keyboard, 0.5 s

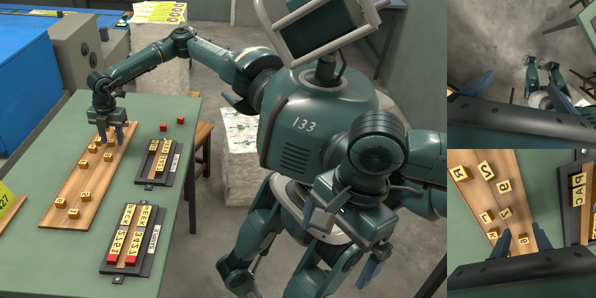R -343 693 911, 1 100 0, 99 -1 -13, 44. L 190 446 323, 0 100 0, -50 0 87, 110. Base. Camera 1639, 2 62 79, 100 -4 0

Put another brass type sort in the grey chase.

R> a65 f8 s3 e2
